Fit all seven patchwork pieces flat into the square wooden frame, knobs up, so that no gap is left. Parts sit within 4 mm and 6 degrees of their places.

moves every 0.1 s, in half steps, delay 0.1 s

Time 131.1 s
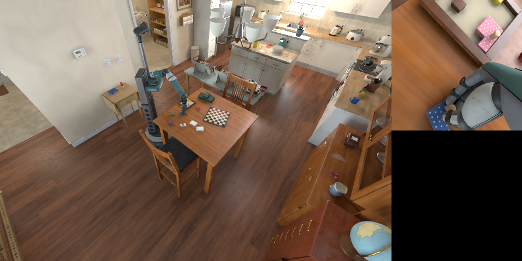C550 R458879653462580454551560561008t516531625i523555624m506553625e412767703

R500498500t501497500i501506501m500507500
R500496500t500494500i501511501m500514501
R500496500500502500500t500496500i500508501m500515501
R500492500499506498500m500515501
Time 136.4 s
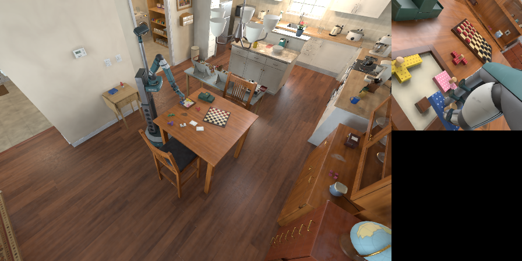C550 R456866699498600495591500458004t515535624i525553626m507554626e393735729

R503510546500490500500
R503506524501496502500
hold
R502500503500500500500
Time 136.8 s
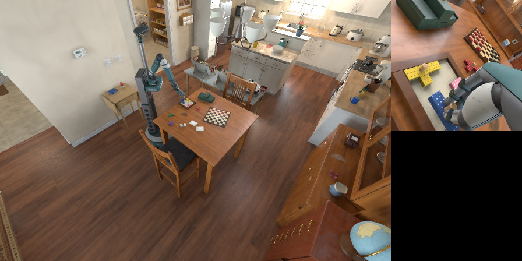C550 R456867706497600495593501464004t515535624i525553626m507554626e394735732

hold
R500500500500500500500
R500502500
R498508501498500497500
R497516499498500494500
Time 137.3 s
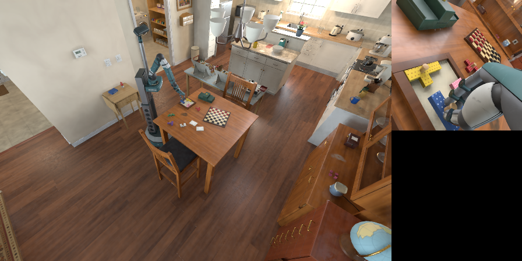C550 R456868707497600495593501464004t515535624i525553626m507554626e395735732

R497522499497500492500
R497524499497500492500
R497520499497500495500
R499514498t501505499
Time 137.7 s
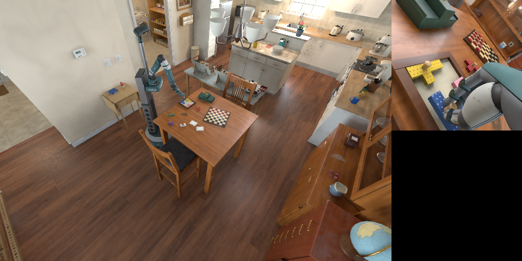C550 R456872707502600493593495464004t515535624i525553626m507554626e398738731

R499510498
R500510500
R500512500
R500514500
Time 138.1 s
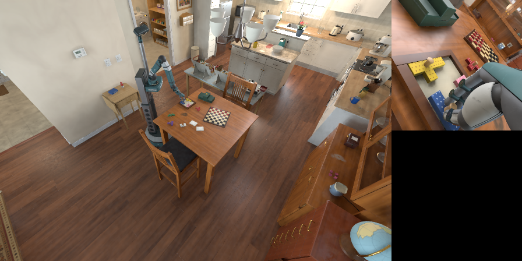C550 R456874706503600492593494464004t515534624i525553626m507554626e401740729

R499512498
R497510499
hold
hold
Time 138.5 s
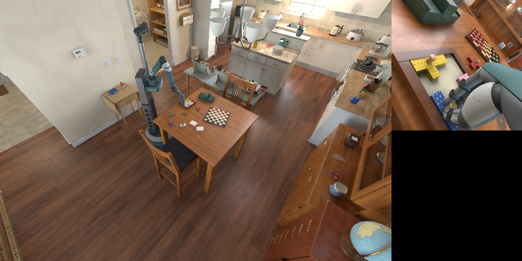C550 R456877706503600492593494464004t515535624i525553626m507554626e403741728

hold
Rt501503499i499498499m500499499
Rt499500500i500499500m500499500
Rt500498500i500502500m500502500
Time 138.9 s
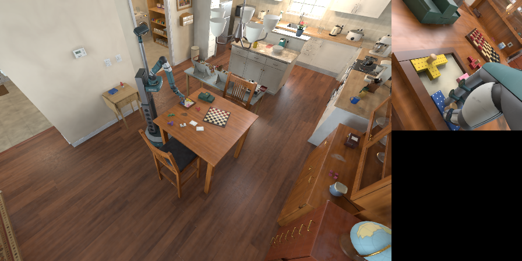C550 R456877706503600492593494464004t515534624i525554626m507554626e403741728

Rt500496500i500505500m500504500
Rt500491500i500512500m500512500
Ri499513500m500512500
Rt500498500i499507500m500507500
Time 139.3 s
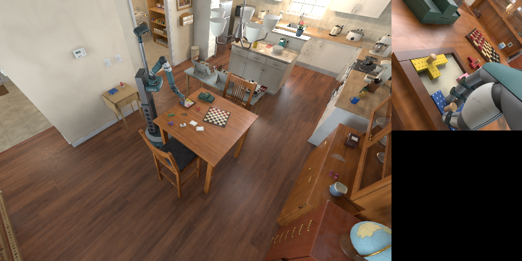C550 R456877706503600492593494464018t515528624i525561626m507562626e403741728

hold
hold
hold
R500492500t500499500i500501500m500501500
R501482497502502499500
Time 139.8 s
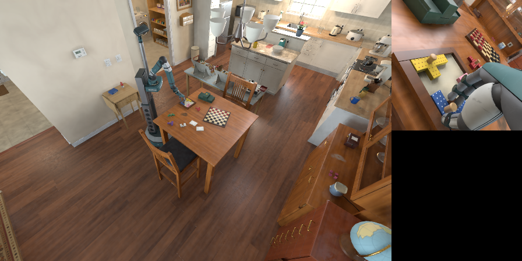C550 R456877706503600492593494464023t515528624i524566626m507566626e403741728

R501470483502506499500
R502462463500508500500
R506464432501514502500
R511470405503520501500
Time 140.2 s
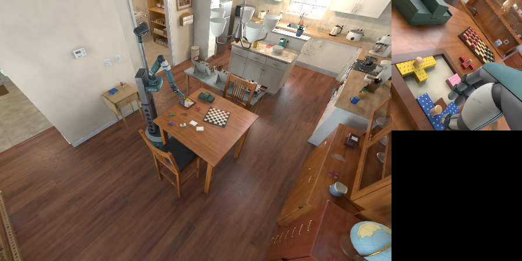C550 R456870701503600492592494460024t515527624i524567626m507567626e398738729

R512480388503524501500
R510488382503524501500
R509494380503522501500
R508496379500522500500
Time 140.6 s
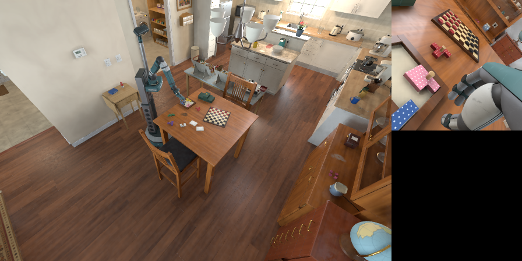C550 R458867679501600495583496445025t515527624i524567626m507567626e395739722

R508498379500520500500
R508500379502520499500
R508502379502518499500
R508502379500516500500
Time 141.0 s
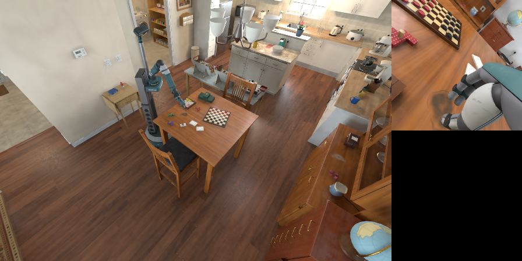C550 R461866655500600496574497433025t515527624i524567626m507567626e397745712

R508504379500516500500
R508506379502516499500
R509508380502516499500
R510510382502514499500
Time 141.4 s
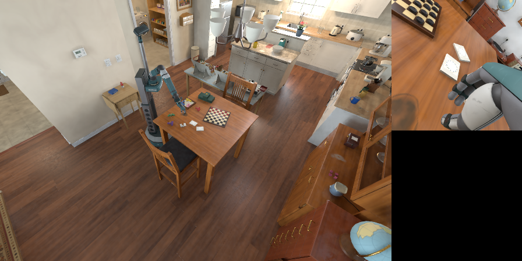C550 R463867630500600498566499425025t515527624i524567626m507567626e398754701

R508514383500512500500
R508516386500512500500
R508522393499510498500
R507524407499510498500
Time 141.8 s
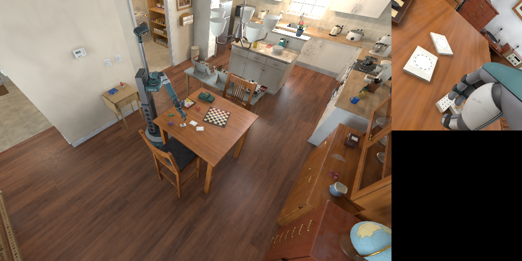C550 R464870606499600500559500419025t515527624i524567626m507567626e400770690

R506522435
R505516459499504498500
R503508482
hold
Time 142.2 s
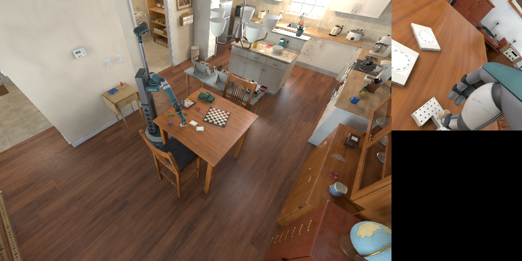C550 R466874594500600500556500417025t515527624i524567626m507567626e401785683

hold
R500500500500500500500
hold
hold
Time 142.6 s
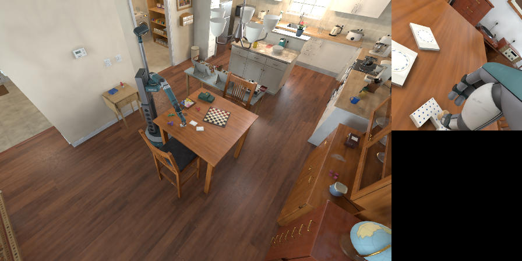C550 R466874593500600500556500417025t515527624i524567626m507567626e401786682

R496510505t500501500i500498500m500499500
R491520508t501505499i500496499m499497499
R492524505t500501500i500498500m500499500
R497522502t500504499i500497499m500498499
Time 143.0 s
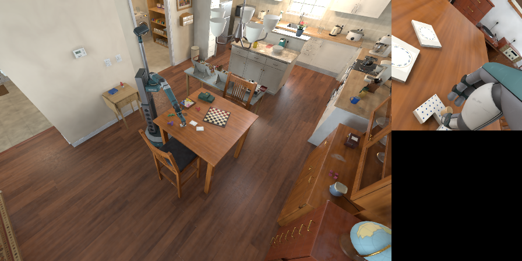C550 R465877594500600500556500417020t515529624i524564625m506565625e401786682

R500516500t500498500i501500500m501500500
Rt500500501i500501500m500499500
Ri500501500
Rt500504500i500495500m499495500
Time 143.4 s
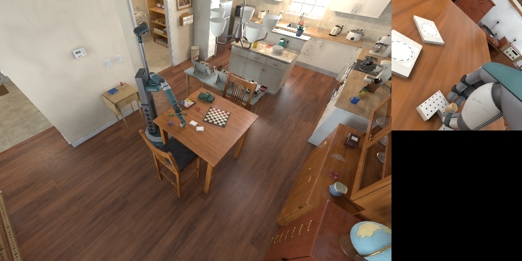C550 R464880594500600500556500417020t515529624i524564625m507565625e401788682

Rt500506500i500495500
Rt500506500i500495500m500495500
Rt500505500i500495500m500495500
Rt500505500i500495500m500495500
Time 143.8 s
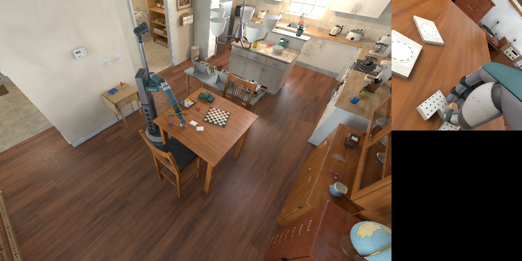C550 R464880594500600500556500417009t515535625i524559625m506559625e401788682

Rt500505500i500495500m500495500
R500498500t500501500i499499500m500499500
R501494502t500505498i499498499m500498499
R502488506t500506497m500498498
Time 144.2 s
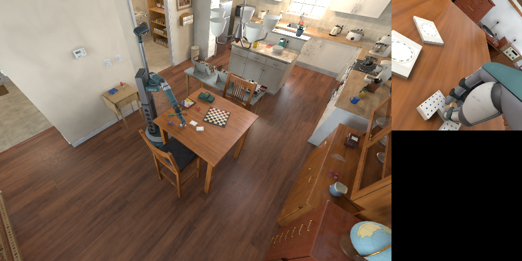C550 R464879594500600500556500417005t515536625i524556626m506557626e401788682

R505476523500498500500t500508497i499496498m500496498
R510466546500494500500t500507498
R517464575500492500500i499496499
R523470595502490499500
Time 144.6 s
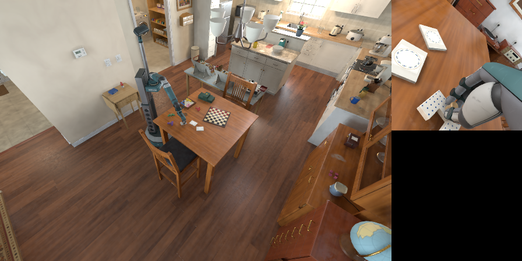C550 R466874601500600500558500418004t515537624i524556625m506556625e401781685

R526476604502488499500
R526480607502488499500
R527484609502486499500
R527486609503486501500
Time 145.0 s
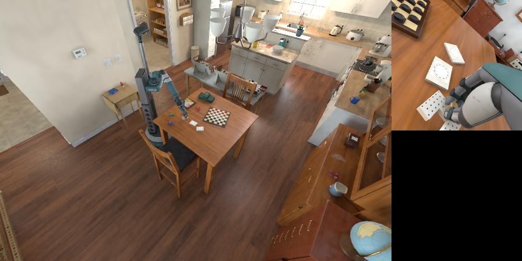C550 R471869622501600500564499423004t515537624i524555626m506556625e403766694

R528486610503486501500
R529488609503484501500
R529490609502484499500
R528492610502484499500
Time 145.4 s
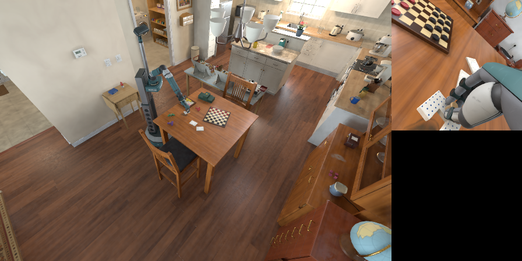C550 R476867644501600501572499431004t515537624i524555626m506556625e404756704

R528492610502484499500
R528494610503482501500
R528496610503482501500
R528496610502482499500
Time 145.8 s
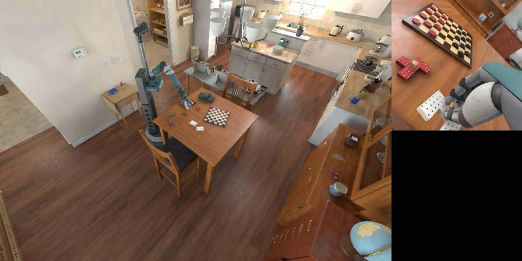C550 R482865667502600501580500440004t515537624i524555626m507556625e405750714

R528498610502482499500
R528502608503482501500
R526508597503482501500
R522512583502484499500
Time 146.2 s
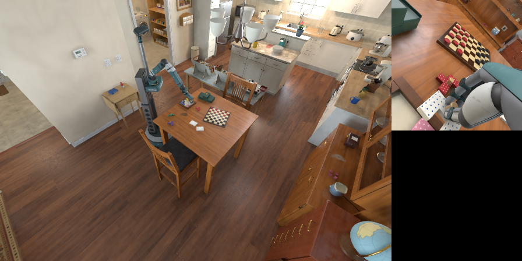C550 R487865688502600502587500451004t515537624i524555626m507556625e407747723

R515512561502490499500
R509508540502494499500
R505504518
hold
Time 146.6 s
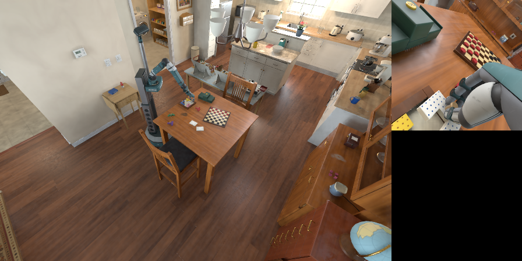C550 R490867699502600503590499457004t515537624i524555626m507556625e409747728

hold
R501500502
Rt502507498
R498508501501502497500
R498516501501504494500
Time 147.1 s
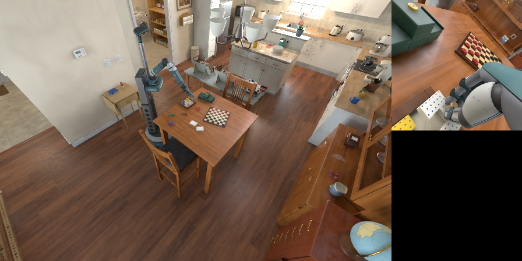C550 R490868700502600503590500457004t515537624i524555626m506556625e410747728

R498524501503506493500
R497524502503506493500
R497520502
R500514500
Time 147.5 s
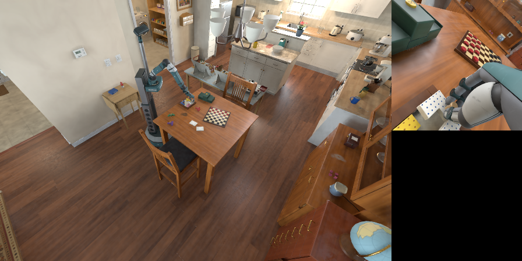C550 R490872700506600504589496454004t516537625i524556626m506556625e412749727

R502512499
R500512500
R498514501
R498514501
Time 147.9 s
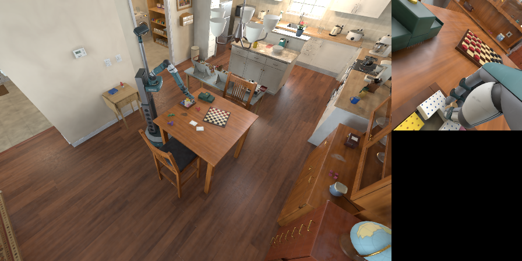C550 R490875700507600505588496454004t516537625i524556626m506556625e413751727

R501510502
R502508503
hold
Rt500507499
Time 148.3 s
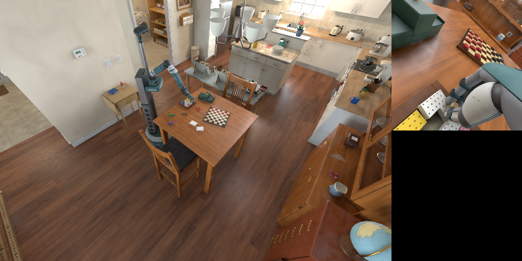C550 R490876700507600505588496454003t516537625i524555625m506556625e414752726

hold
hold
R501500502
R500498500
R500500500497496502500i500499500
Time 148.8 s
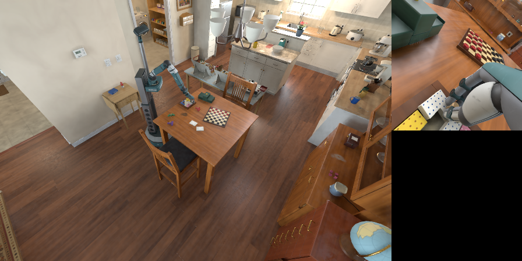C550 R490876700507600505588496454003t516537625i523554625m506556625e414752726

R499500498495494503500
R500502500
R503506501498498501500
R502508503
